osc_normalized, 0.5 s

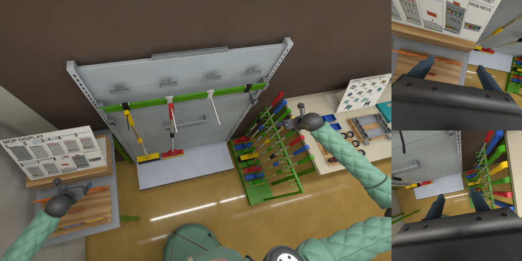R 646 -634 417, 43 -2 -90, -4 -100 0, 60. L 622 502 291, 51 -2 -86, -5 -100 0, 102. Base. Camera 339 67 1355, 37 -20 -91, -28 -95 9

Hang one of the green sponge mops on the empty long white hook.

[-0.494, -0.580, -0.298, 0.000, 0.000, 0.000, -0.09, -0.001, -0.002, 0.001, 0.003, -0.001, 0.000, -0.86, 0.000, 0.000, 0.000]
